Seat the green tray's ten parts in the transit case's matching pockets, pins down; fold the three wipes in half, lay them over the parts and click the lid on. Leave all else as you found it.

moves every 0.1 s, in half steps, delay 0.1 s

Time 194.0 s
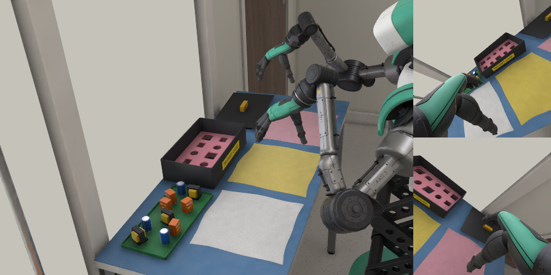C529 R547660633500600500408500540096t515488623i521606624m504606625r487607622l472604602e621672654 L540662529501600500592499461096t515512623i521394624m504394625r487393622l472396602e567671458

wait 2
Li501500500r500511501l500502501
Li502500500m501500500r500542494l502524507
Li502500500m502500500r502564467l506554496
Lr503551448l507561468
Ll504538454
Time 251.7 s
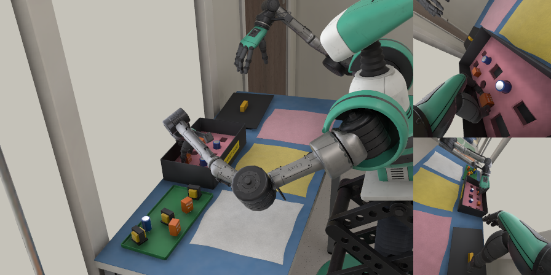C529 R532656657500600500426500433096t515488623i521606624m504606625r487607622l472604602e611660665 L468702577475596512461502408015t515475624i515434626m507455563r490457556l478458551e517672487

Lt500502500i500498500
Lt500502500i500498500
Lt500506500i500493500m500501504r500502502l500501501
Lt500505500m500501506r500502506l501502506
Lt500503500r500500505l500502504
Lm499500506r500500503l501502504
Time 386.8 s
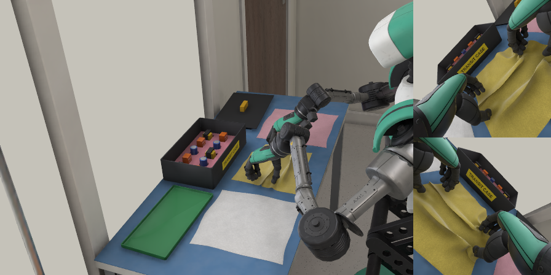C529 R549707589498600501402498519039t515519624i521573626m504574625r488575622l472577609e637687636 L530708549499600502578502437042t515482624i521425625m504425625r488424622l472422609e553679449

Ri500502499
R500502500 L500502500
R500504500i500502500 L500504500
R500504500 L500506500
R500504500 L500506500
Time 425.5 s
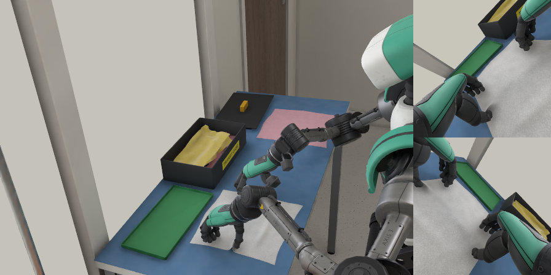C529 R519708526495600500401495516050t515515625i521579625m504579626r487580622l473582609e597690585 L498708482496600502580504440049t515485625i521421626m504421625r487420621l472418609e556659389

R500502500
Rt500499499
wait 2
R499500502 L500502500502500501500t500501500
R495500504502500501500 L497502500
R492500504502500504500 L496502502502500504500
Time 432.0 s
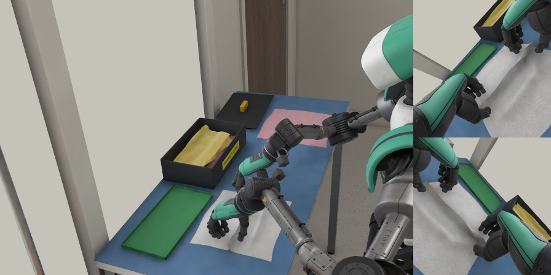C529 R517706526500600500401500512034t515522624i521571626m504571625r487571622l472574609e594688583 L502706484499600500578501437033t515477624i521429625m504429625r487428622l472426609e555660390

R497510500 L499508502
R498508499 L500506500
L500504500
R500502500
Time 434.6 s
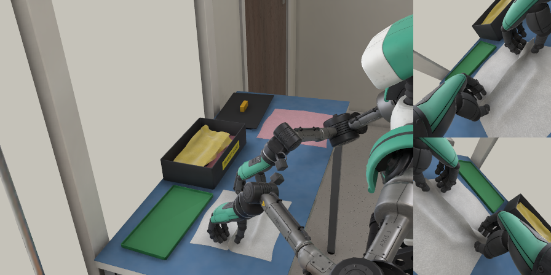C529 R516709526500600500401500512021t515530624i521569625m504562625r487561622l472564609e595689583 L501709484499600501578501437019t515471625i521435626m504439625r487438622l472436609e555661390

R501502498t500504500m500495500r500495500l500495500 L501502498498500499500t500495500m500505500r500505500l500505500
Rt500505500m500495500r500495500l500495500 Lt500495500m500505500r500505500l500505500
Rt500505500m500495500r500495500l500495500 Lt500494500m500505500r500505500l500505500
R500504500t500505500m500495500r500495500l500495500 Lt500493499m500505500r500505500l500505500
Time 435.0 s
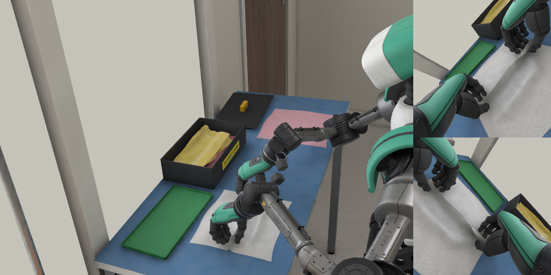C529 R517709526500600500401500512013t515534625i521568626m504556625r487555622l472558609e595689583 L502708484500600500578500437012t515468625i521436625m504445625r487445622l472443609e555661390

Rt500506500m500494500r500494500l500495500 Lt500492499m500505500r500505500l500505500
Rt500506500m500494500r500494500l500495500 Lt500492499m500505500r500506500l500505500
Rm500494500l500495500 Lm500505500l500505500
Rt501515495i500492499m500496498r500503500l500502500 L499504502t500492499
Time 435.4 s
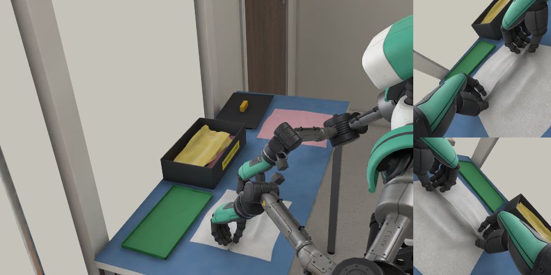C529 R517708526500600500401500511008t515536626i521568625m504551626r487548622l472551609e595689583 L502708484500600500578500437004t515463625i521436625m504451626r487451622l472449609e555661390

R499504502t503527489i499485497m501493496r500504500l501503500 Lt500492499
Rt504534483i499482494m501490494r500503500 Lt501491497i500503499m500503498r500497500l501497500
Rt502528485 Lt502480492i500509498m501506497r500498500l501497500
Rt501525487 L497502500t504469485i499515495m501509494l500498500
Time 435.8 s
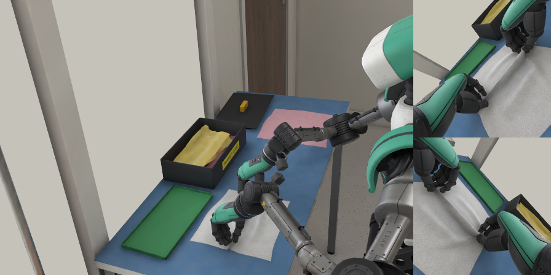C529 R517709526500600500401500511000t518547622i521561624m503550626r487551622l473553609e595689583 L502708484500600500577500437000t515460625i521438625m504452626r487452622l473450609e555661390

Rm503491495l500499500 L498502499t503469484i499514495m501510494
Rt501522488 L500502500
Ri500485495 Lt502474486m502508496
hold
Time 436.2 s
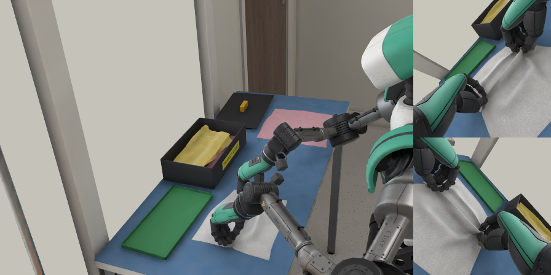C529 R516709526500600500401500511000t520550621i521563625m505547625r487551622l473553609e595689583 L502709484500600500578500437000t517452623i521441624m503455624r487451622l472449609e555661390

hold
hold
hold
R500500500 L500498500
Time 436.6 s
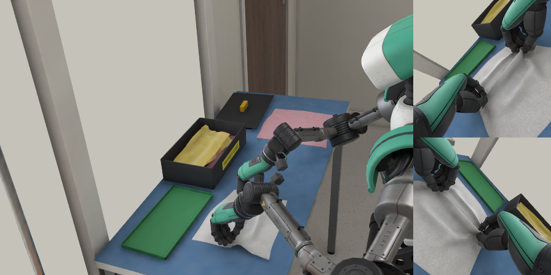C529 R517709526500600500401500511000t521550621i522563625m506547625r487551622l473552609e595689583 L502709484500600500578500437000t518452623i521441624m505454625r487451622l472449609e555661390

R500496500 L500496500
R500492500 L500492500
R503490500 L500488500
R503488500 L500488500
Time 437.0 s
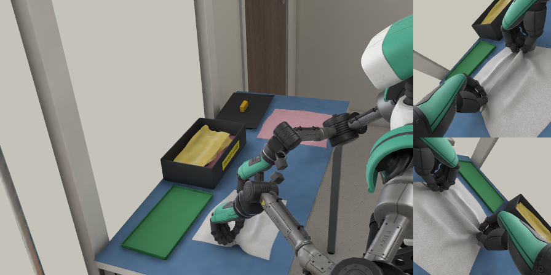C529 R516708526500600500401500511000t521550621i522563625m506547625r487551622l473552609e595689583 L502708484500600500578500437000t518452623i521441624m505454625r487451622l472449609e555661390

R500486500 L500488500
R500484500499502502500 L500486500501498498500
R503480500 L500480500
R503476500 L500474500500500500500
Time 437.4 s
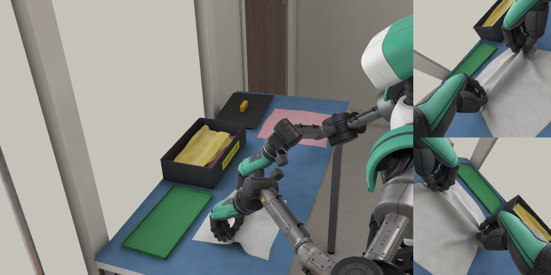C529 R517705526500600500401500512000t521550621i522563625m506547625r487551622l473552609e594689583 L501705484500600500578500437000t518452623i521441624m505454625r487451622l472449609e554660390

R503468500 L500468500
R503464500 L500464500
R503464500 L500464500
R503464500 L500464500
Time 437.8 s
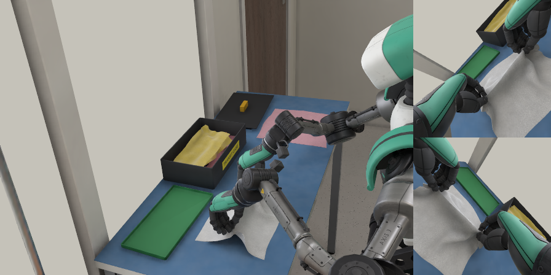C529 R517699526500600500401500512000t521550621i522563625m506547625r487551622l473552609e592687583 L501698484500600500578500437000t518452623i521441624m505454625r487451622l472449609e554659390

R503464500 L500464500
R502462501 L500462500
R502462501501500498500 L500462500
R503462500e483470509 L500462500
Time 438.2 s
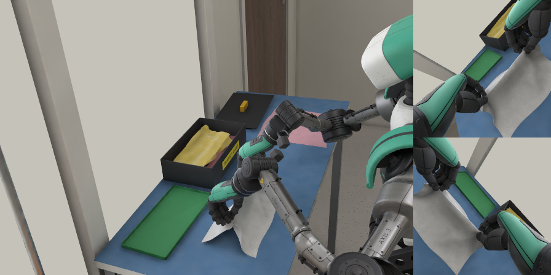C529 R518691526500600500401500512000t521550621i522563625m506547625r487551622l473552609e589684582 L501691484500600500578500437000t518452623i521441624m505454625r487451622l472449609e553658391

R503464500e482460516 L501464498
R504464501e485466513 L500464500
R503464502 L502464501
R502464504 L499464504
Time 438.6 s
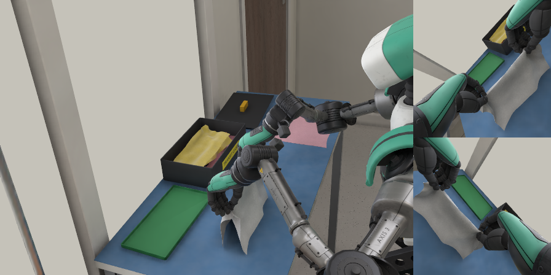C529 R518683526500600500401500513000t521550621i522563625m506547625r487551622l473552609e586678584 L501683484500600500578500437000t518452623i521441624m505454625r487451622l472449609e551658392

R500466513499500502500 L499466512502500501500
R500470520500500503500 L498468519
R499470527501500506500 L499470524502500504500
R499470530 L498472529502500504500
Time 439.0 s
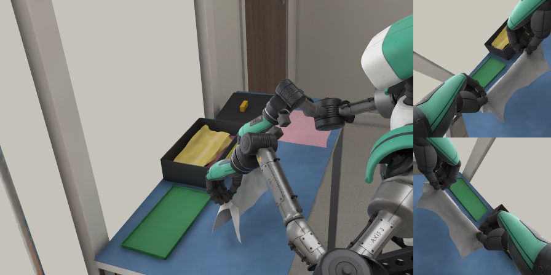C529 R518677529499600500401499512000t521550621i522563625m506547625r487551622l473552609e585675584 L501676487500600501578501437000t518452623i521441624m505454625r487451622l472449609e548659396

R498472532501500506500 L497472530502500504500
R497474530 L497472530504500505500
R498476529500500503500 L498474529
R500478526500500503500 L499478524503500502500
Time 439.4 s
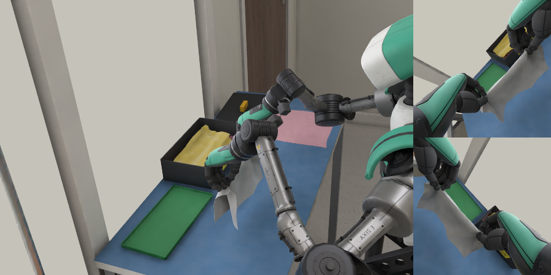C529 R517671535496600500401496512000t521550621i522563625m506547625r487551622l473552609e586673588 L500671493496600503578505437000t518452623i521441624m505454625r487451622l472449609e542661402

R501482518502500504500 L499484517
R499488512500500503500 L500490510
L500496503500500503500
L500498500
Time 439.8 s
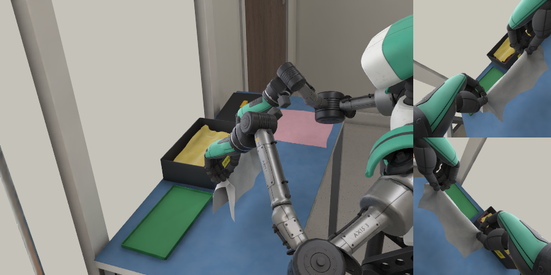C529 R517668539494600500401494512000t521550621i522563625m506547625r487551622l473552609e587672590 L500668497495600504578506437000t518452623i521441624m505454625r487451622l472449609e539662407

L500498500500500500500
hold
hold
L501500498
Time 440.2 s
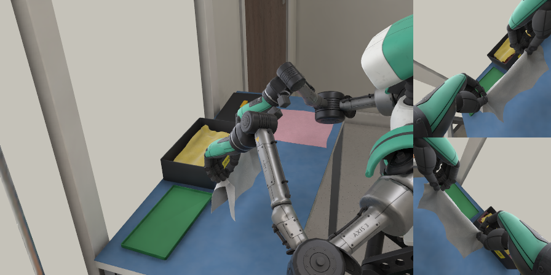C529 R517668539494600500401494512000t521550621i522563625m506547625r487551622l473552609e587672590 L500668497495600504578507437000t518452623i521441624m505454625r487451622l472449609e539662407

hold
hold
R502500501
R504500508 L502500507
R505498516 L505498516
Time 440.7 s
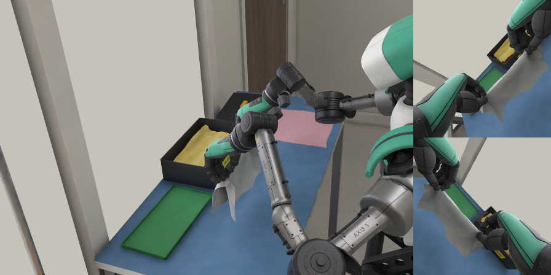C529 R517668539494600500401494512000t521550621i522563625m506547625r487551622l473552609e587672590 L500668497495600504578507437000t518452623i521441624m505454625r487451622l472449609e539662407

R510498533 L510498533
R515498549500500503500 L515498549500502503500
R519500563 L519500560
R521500567 L521498567
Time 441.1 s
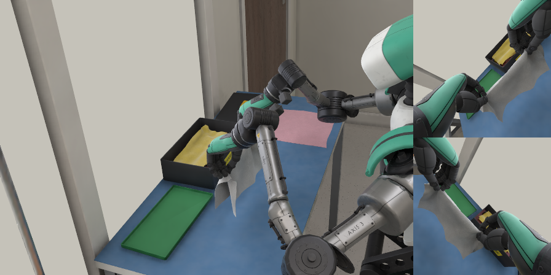C529 R519668545493600501401493512000t521550621i522563625m506547625r487551622l473552609e590673594 L502668503495600505577507437000t518452623i521441624m505454625r487451622l472449609e536663412

R521498567502502501500e546500541 L521498567502500501500e473500560
R521498567 L520498569
R520498566 L520498566
R518500568 L520500566500502503500
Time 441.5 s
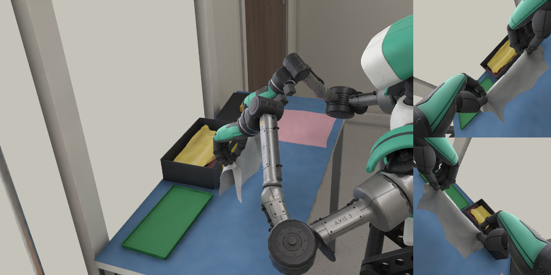C529 R523668559492600501401491513000t521550621i522563625m506547625r487551622l473552609e600673602 L506668517494600505577508437000t518452623i521441624m505454625r487451622l472449609e530664425

R514500567 L515500565
R509502563 L511500564
R504502559500502500500 L506502561
R503502558 L503504558
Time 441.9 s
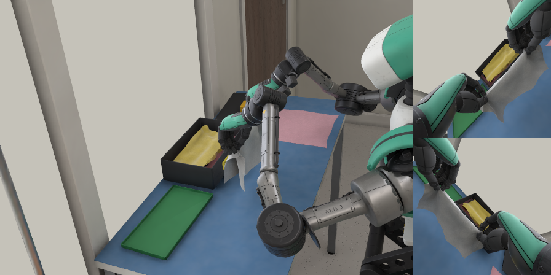C529 R526668572492600501401492513000t521550621i522563625m506547625r487551622l473552609e609674608 L509668531493600505577509436000t518452623i521441624m505454625r487451622l472449609e527664438

R501502557 L503502558
R500502556 L501502557
R495504552500500503500 L497504553
R487506546 L489504547
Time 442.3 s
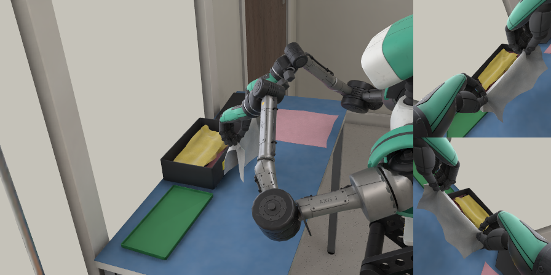C529 R527668584492600501401492514000t521550621i522563625m506547625r487551622l473552609e615674611 L509669543493600505577508436000t518452623i521441624m505454625r487451622l472449609e527663450

R477506536 L479504537502500501500
R471504528 L471506528503500502500e499492514
R467506523 L467506523
R467506520500500503500 L467506523
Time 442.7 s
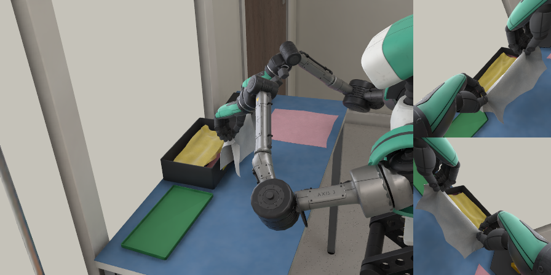C529 R523670593491600501401491514000t521550621i522563625m506547625r487551622l473552609e616673611 L505670551493600506577509436000t518452623i521441624m505454625r487451622l472449609e527662456

R467506520 L467506523502500501500
R467508520 L467506520503500502500
R468508518500500503500 L468506515
R469510514502500504500 L469508514502500504500
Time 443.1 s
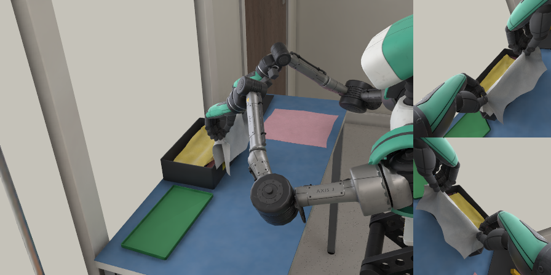C529 R516671597490599501401490514000t521550621i522563625m506547625r487551622l473552609e613673610 L499671556492599507576510436000t518452623i521441624m505454625r487451622l472449609e527661459

R470508512 L469510514
R470510512500500503500 L469510514
R470508512499500504500 L470508512503500502500
R470510512 L470508512
